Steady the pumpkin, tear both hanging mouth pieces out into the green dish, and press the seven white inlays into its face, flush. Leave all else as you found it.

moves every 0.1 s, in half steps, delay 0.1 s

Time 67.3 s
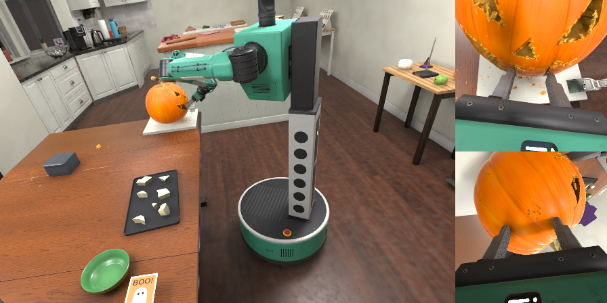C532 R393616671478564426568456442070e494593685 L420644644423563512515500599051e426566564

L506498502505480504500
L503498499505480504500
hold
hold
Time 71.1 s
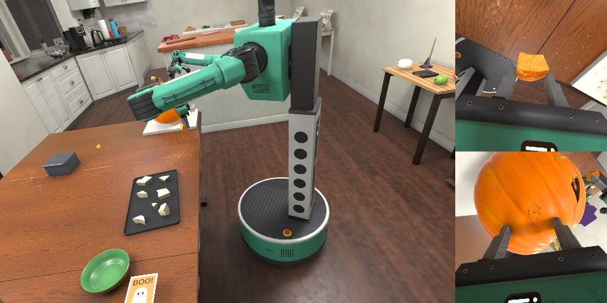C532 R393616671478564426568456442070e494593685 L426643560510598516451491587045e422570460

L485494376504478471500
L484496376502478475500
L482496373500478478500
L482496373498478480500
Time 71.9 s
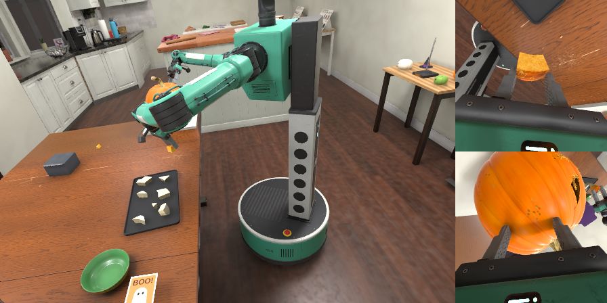C532 R393616671478564426568456441070e494593685 L418642507533592522426511566045e454561425

L478498373488484493500
L476500372486486496500
L476500372484486497500
L476500372481488498500
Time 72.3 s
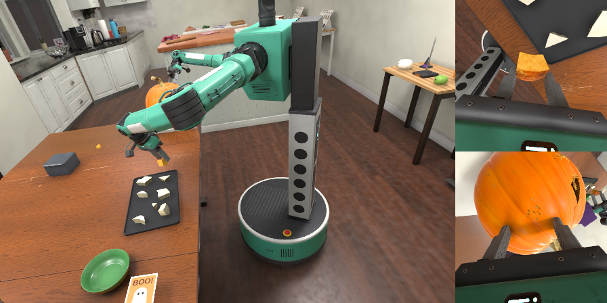C532 R393616671478564426568456441070e494593685 L412642480535592517419520556045e464558419

L476500372480490500500
L474502372479492504500
Re494498493 L472502373475492507500e517502492
L471502370472494510500
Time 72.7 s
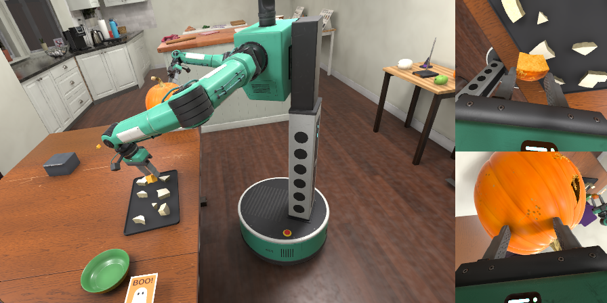C532 R393616671478564426568456441070e494593685 L407642456533594508416526548045e468556417

L468500371471496512500
L470502367470498515500
L467502368468500519500
L466502366465502522500
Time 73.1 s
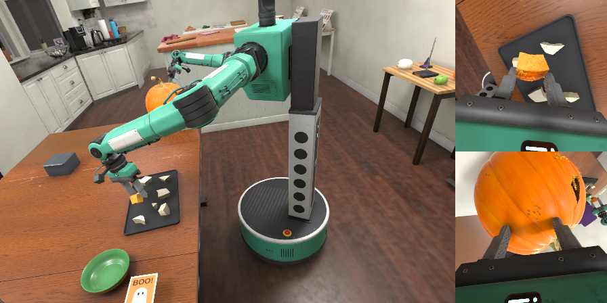C532 R393616671478564426568456441070e494593685 L399643424522596486412526539045e472555415

L462502369461504525500
L461500368460506528500
L461500368459506530500e506502496
L459500367457508534500e505504498
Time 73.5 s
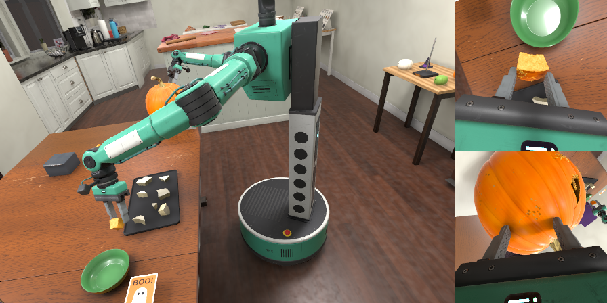C532 R393616671478564426568456441070e494593685 L391644396504592460409520536045e474554415

L457502371456510538500e498504499
L463518388461510536500
L469538415469508528500
L480548455482506516500
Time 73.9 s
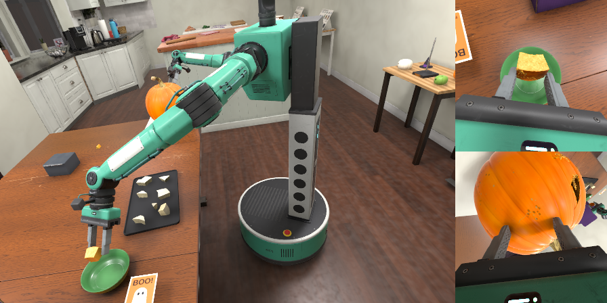C532 R393616671478564426568456441070e494593685 L384647374483578440408509537045e474555415

L490546487492504508500
L498526504
L500508504
hold
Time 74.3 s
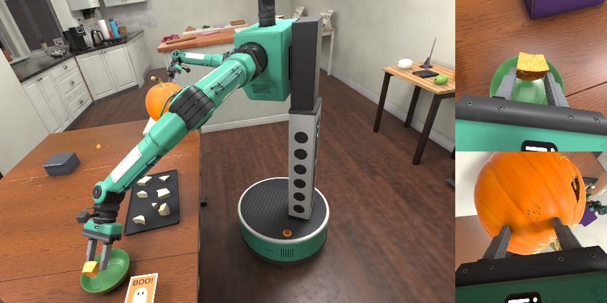C532 R393616671478564426568456441070e494593685 L382654370478573436408506539045e468557417

hold
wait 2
L503498503
L502498505
hold
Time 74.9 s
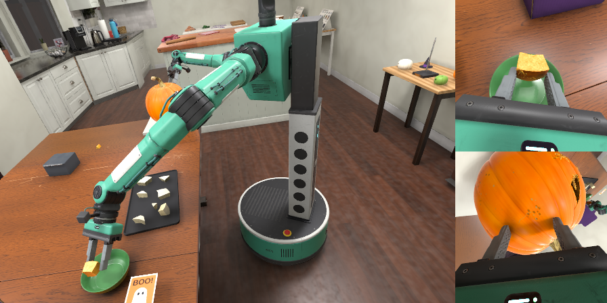C532 R393616671478564426568456441070e494593685 L382655371478573436408506539045e468558417

hold
hold
L504516502
L506534501
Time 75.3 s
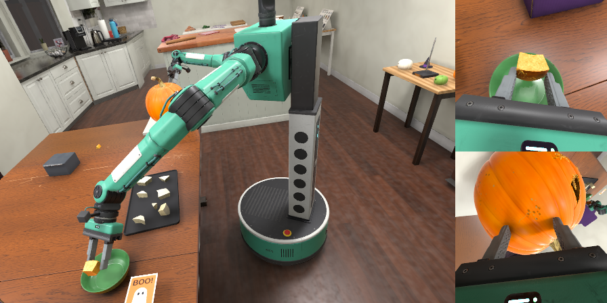C532 R393616671478564426568456441070e494593685 L382655371478573436408506539045e468558417

L506542501
L508540501
L506532501
L504522502499500502500
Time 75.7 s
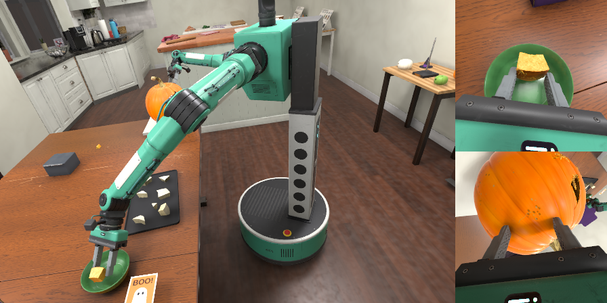C532 R393616671478564426568456441070e494593685 L383664371478574436408506539045e464560419

L502516501
L502514501
hold
L502502501
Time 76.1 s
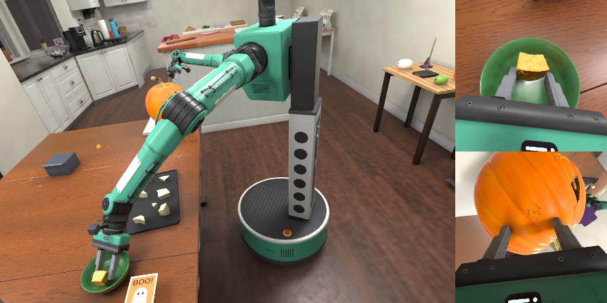C532 R393616671478564426568456441070e494593685 L383668371477573436408506539045e461562421

L502498501
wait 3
L502498501500500500508
hold
hold
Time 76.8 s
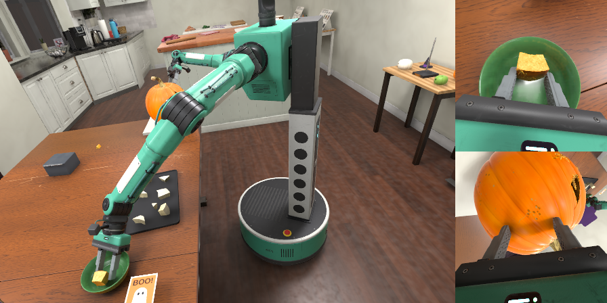C532 R393616671478564426568456441070e494593685 L383668371477573436408506539051e461562421

hold
hold
hold
L506476511500500500509
L509450524
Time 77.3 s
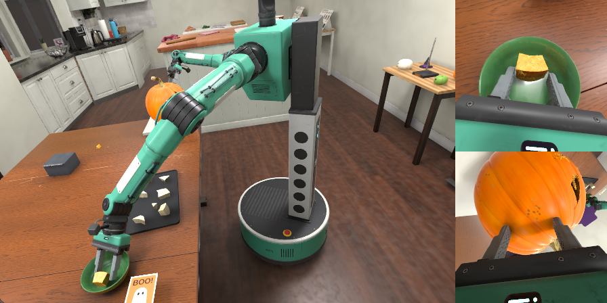C532 R393616671478564426568456441070e494593685 L383668371477573436408506539053e461562421

L513426540504506502500
L513418562508516506500
L512434583519532512500e590462467
L506456603529548519500e592470472
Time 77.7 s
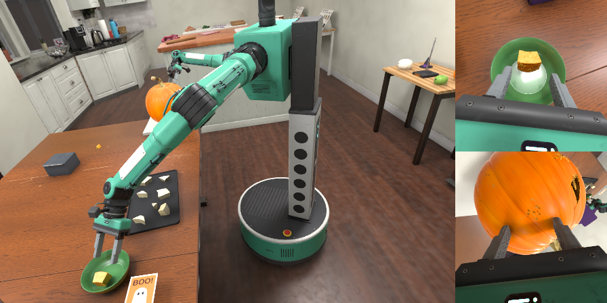C532 R393616671478564426568456441070e494593685 L385653382470575441411501546062e478553413

L504470613534556523500
L503474614534558523500
L505474620531560524500
L508472623528560525500
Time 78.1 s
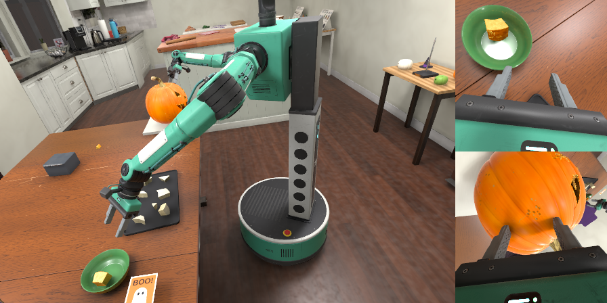C532 R393616671478564426568456441070e494592685 L386647406442578478438475574062e494547410

L510472628525562524500
L512472631520562524500
L515474637519564528500
L519474639518564529500e483490504
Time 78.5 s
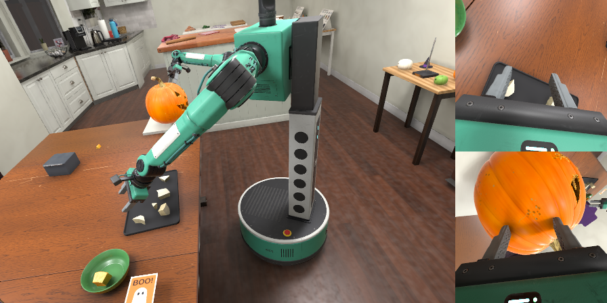C532 R393616671478564427568456441070e494592685 L388642430430570514474456586062e496541410

L523476640513562530500
L525476641512558529500
L525478641509554530500
L527480640506550531500e471536501
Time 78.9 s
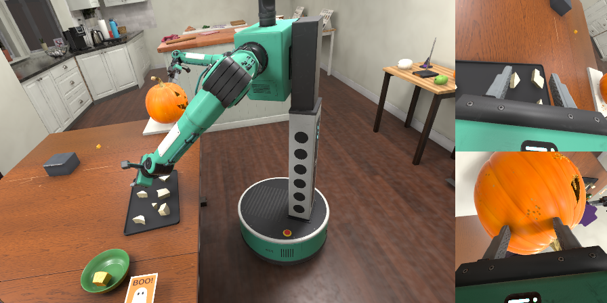C532 R393616671478564426568456441070e494593685 L393636459431551552522447582062e493542411

L527482635505544530500e471542501
L530484634505542530500
L529486632503538529500
L530486634503534529500
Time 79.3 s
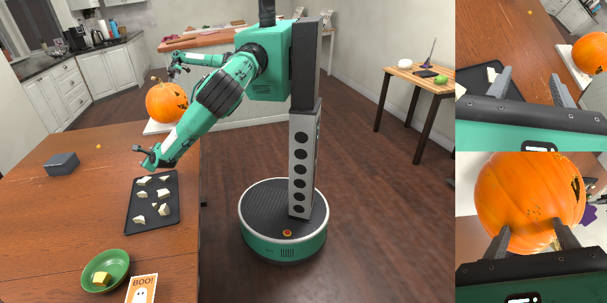C532 R393616671478564426568456441070e494593685 L399632491445533577562455564062e484551412

L530488633503530528500
L529490630503526528500
L529494630504520526500
L529496632503516523500
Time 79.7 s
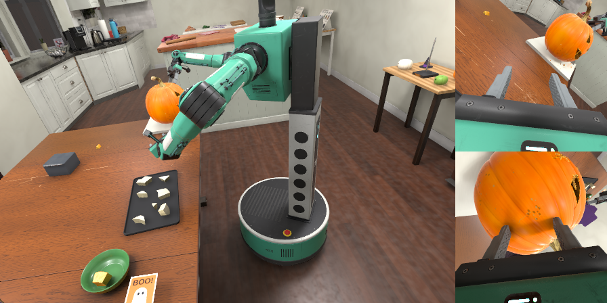C532 R393616671478564426568456441070e494593685 L404630515455522587580466550062e474556415

L529498630503512523500
L531500626504510521500e399536559
L530500628505506519500e395540573
L526500627503502519500e401546579
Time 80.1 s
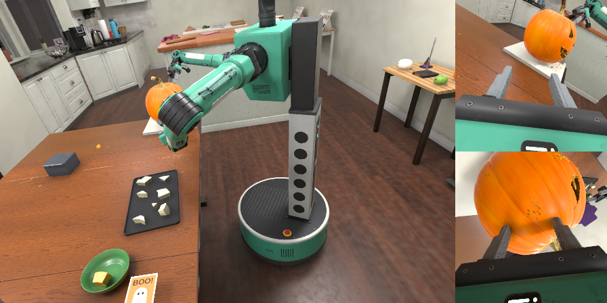C532 R393616671478564426568456441070e494593685 L411630543461512591589479541062e455564424

L528504627504498517500e407560591
L527504625504494515500e414564600
L527506625505490513500e418566611
L528508623506488511500e429572620
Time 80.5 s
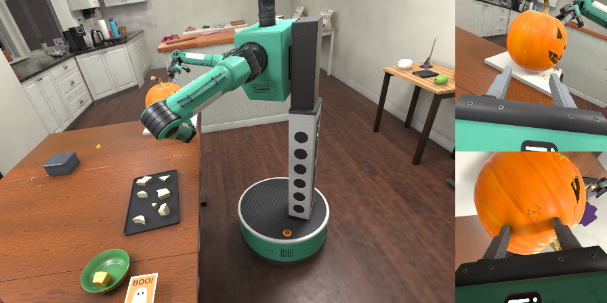C532 R393616671478564426568456441070e494593685 L416631570459504591590488541062e435575443

L528510623505484509500e442578632
L525512619503480508500e457580636
L526514622504478506500e472586647
L524516617505474504500e489586648
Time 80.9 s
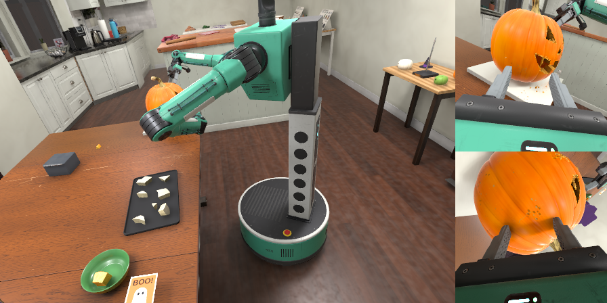C532 R393616671478564426568456441070e494593685 L421633596449498586586493551062e423592471

L525518615505470504500e506586655
L525520615503468503500e524584658
L525520615502464501500e543582660
L522522612500460500500e559574658
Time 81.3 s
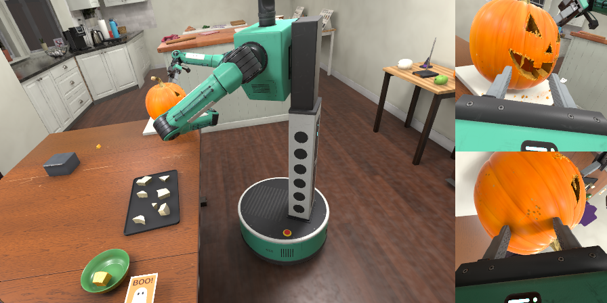C532 R393616671478564426568456441070e494593685 L427638625430493571571494570062e427614511

L510520604500462500500e564554647
L495516593500468500500
L477506564500482500500
L465498535
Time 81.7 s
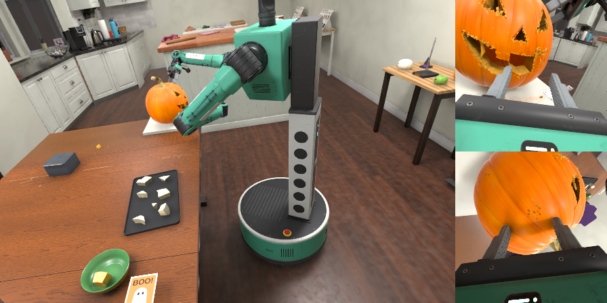C532 R393616671478564426568456442070e494593685 L429642647414494551552494585062e439622537

L469496511
L487496499503500499500
L497498497
hold
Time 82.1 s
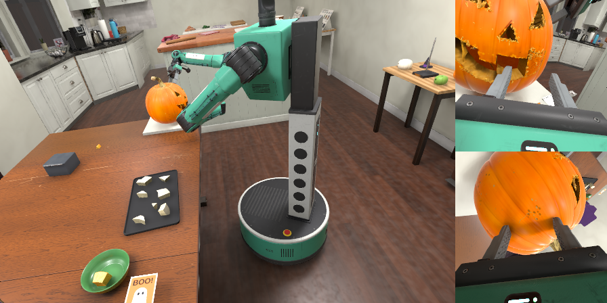C532 R393616671478564426568456442070e494593685 L425642650414493550551494586062e438622538

L496498498
L488492503
L476488511
L472490514500498500500
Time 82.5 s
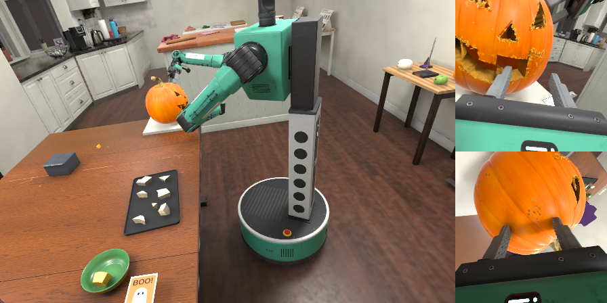C532 R393616671478564426568456442070e494593685 L423641651414493550551494586062e438621539

L474494511
L476494511
L476494511
L476496511
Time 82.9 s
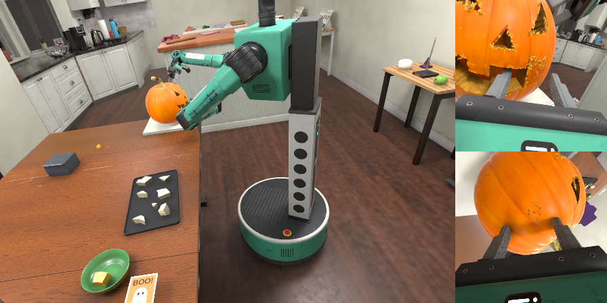C532 R393616671478564426568456442070e494593685 L418640654413493550550494586062e438619540

L478496510
L488496503
hold
hold
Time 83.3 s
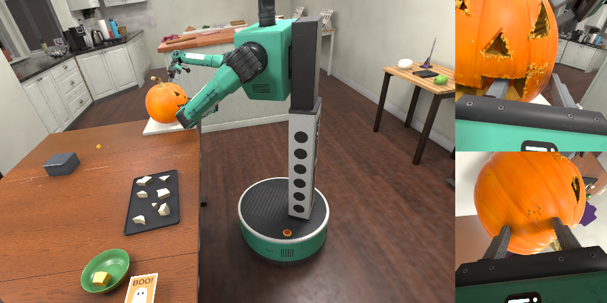C532 R393616671478564426568456442070e494593685 L413640656413493550550494586062e437618542

hold
hold
L502500494
hold
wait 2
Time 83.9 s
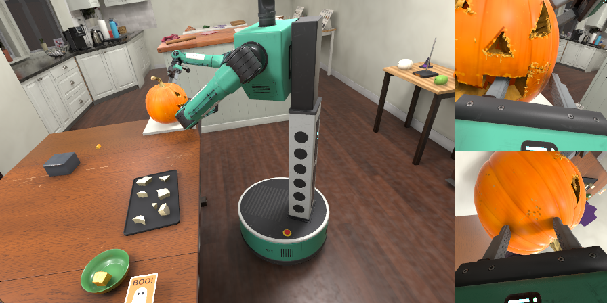C532 R393616671478564426568456442070e494593685 L413640656413494550550494586062e437618542

L501496498500500500460
L501496498500500500460
L501498498500500500460
L495498496502498501490
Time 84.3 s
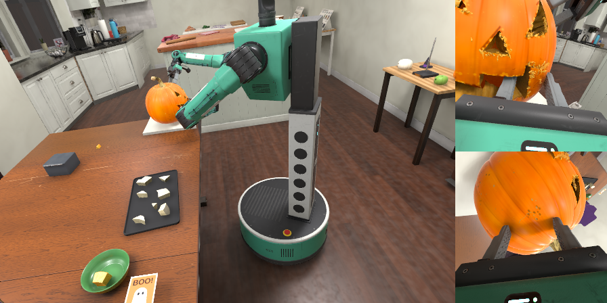C532 R393616671478564426568456442070e494593685 L414640656414494550551494586043e437618542

L496496498502498501490
L498496499500498500490
hold
L497496501
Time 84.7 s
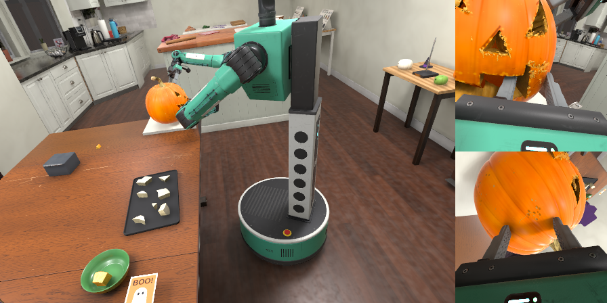C532 R393616671478564426568456441070e494593685 L414640656414494550550494586042e437618542

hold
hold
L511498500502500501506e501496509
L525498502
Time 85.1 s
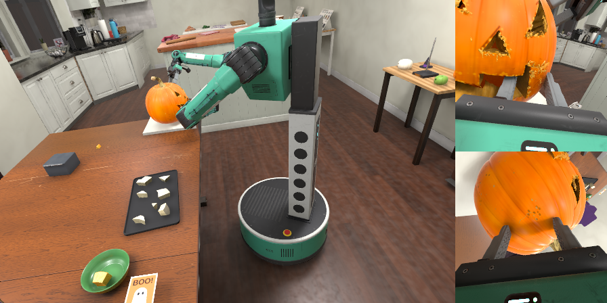C532 R393616671478564426568456441070e494593685 L414640656414494550550494586042e438619542

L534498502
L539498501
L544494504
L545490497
